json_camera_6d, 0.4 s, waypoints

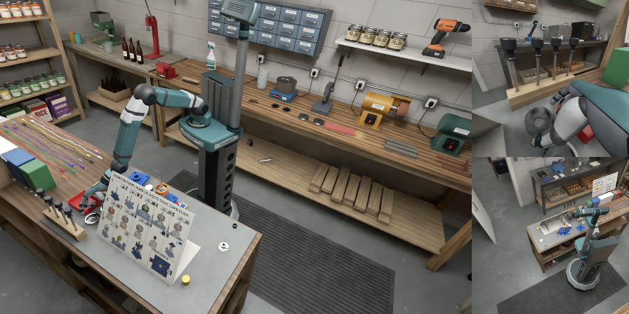R -651 250 1147, 2 100 -1, -98 2 -17, 48, tips 15 3 124, 15 90 125, 7 43 74. Base. Camera 1008, 9 -79 -61
{"arm": {"position": [-0.651, 0.250, 1.147], "rotation": [0.172, -0.009, -0.985, -0.985, 0.020, -0.172], "gripper": 0.048, "thumb": [0.015, 0.003, 0.124], "index": [0.015, 0.090, 0.125], "middle": [0.007, 0.043, 0.074]}, "base": [0.000, 0.000, 0.000]}

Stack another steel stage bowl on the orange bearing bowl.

{"arm": {"position": [-0.650, 0.277, 1.146], "rotation": [0.185, -0.009, -0.983, -0.982, 0.030, -0.185], "gripper": 0.048, "thumb": [0.015, 0.004, 0.124], "index": [0.015, 0.090, 0.125], "middle": [0.007, 0.043, 0.074]}, "base": [0.000, 0.000, 0.000]}
